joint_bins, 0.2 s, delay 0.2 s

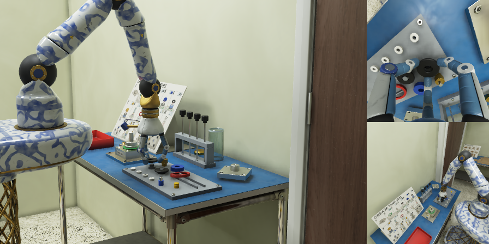R joints 14 39 7 125 -15 16 -21, 420 -47 35, 0 1 -100, 90 44 0, 42, tips 0 -28 147, 25 15 147, -26 15 146. Torso joints 581. Base. Camera -327 -1491 472, 51 84 -19, 85 -52 0

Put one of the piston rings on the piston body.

110 116 132 126 135 142 143 49 128 128 128 128 128 128 128 128 128 128 128 128 128
